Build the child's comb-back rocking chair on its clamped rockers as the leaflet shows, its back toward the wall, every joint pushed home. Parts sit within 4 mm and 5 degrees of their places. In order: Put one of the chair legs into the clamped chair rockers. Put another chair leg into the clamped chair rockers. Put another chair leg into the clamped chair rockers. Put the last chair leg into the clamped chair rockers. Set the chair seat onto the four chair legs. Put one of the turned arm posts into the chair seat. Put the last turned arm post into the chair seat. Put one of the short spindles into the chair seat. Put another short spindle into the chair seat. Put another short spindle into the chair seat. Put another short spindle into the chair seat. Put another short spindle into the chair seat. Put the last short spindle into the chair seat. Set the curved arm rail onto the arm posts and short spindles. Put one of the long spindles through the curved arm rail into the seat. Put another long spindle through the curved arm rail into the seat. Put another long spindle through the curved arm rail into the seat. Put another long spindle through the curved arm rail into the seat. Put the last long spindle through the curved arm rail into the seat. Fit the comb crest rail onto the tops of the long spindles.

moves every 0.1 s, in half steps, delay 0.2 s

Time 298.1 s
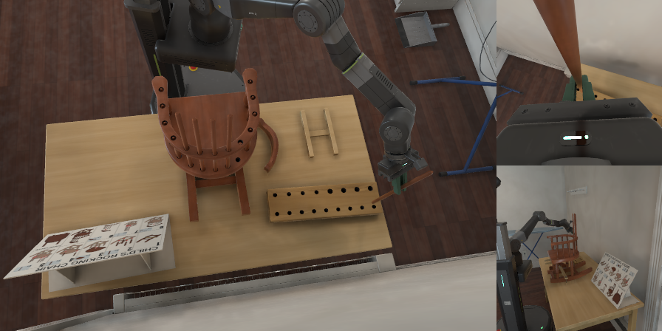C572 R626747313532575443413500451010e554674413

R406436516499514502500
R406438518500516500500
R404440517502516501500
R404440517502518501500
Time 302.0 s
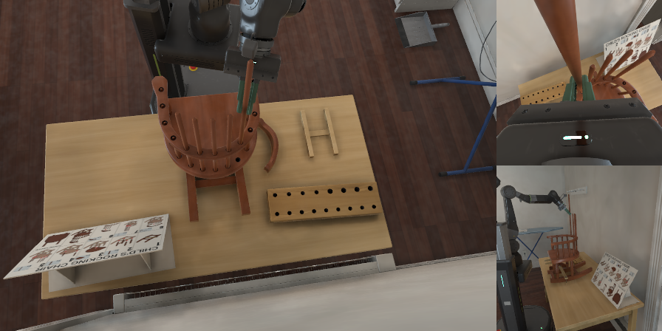C572 R510679335489575435401500517010e489624461

R501558503
R501560503
R501562503
R499562502
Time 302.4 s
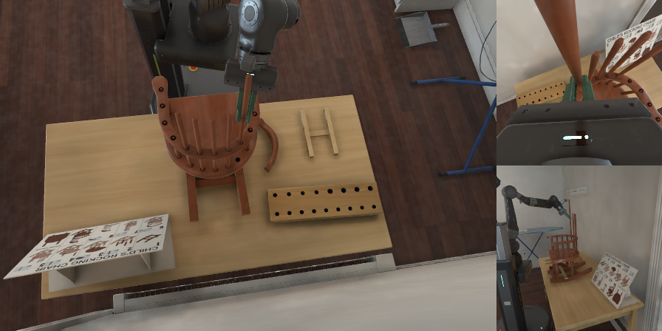C572 R510691335489575435401500517010e490624458

R499562502
R501560503
R501554503
R500546504
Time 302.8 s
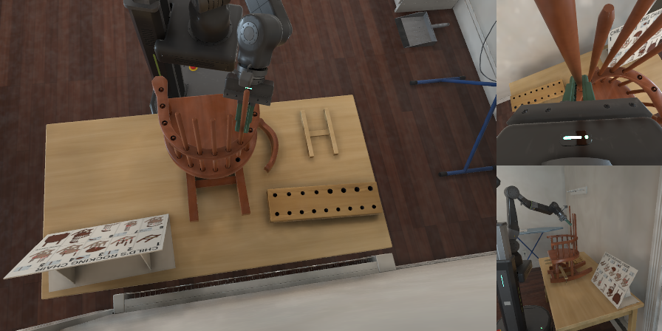C572 R510706335489575435401500517010e492625454

R500536504
R501528503
R499524502
R499522502
